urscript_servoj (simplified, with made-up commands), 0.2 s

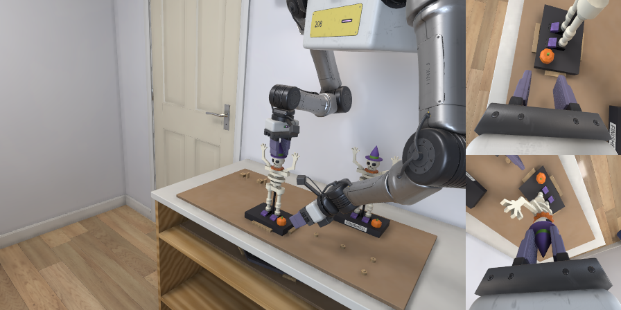R joints -32 2 -30 131 -14 -101 111, 158 -95 1070, 0 0 -100, 100 6 0, 26. L joints 11 30 -103 89 -49 -31 -101, 129 30 887, 35 -62 -71, -87 -50 1, 41. Torso joints 765. Base. Camera 623 754 1366, -32 -89 -32, -94 32 5
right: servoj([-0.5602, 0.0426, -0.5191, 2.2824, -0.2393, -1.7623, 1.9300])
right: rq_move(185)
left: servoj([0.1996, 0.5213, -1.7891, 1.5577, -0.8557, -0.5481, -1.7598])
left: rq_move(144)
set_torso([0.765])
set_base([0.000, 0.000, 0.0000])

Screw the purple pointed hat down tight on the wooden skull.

right: servoj([-0.5614, 0.0404, -0.5164, 2.2828, -0.2405, -1.7617, 1.9349])
right: rq_move(152)
set_base([0.000, 0.000, 0.0001])
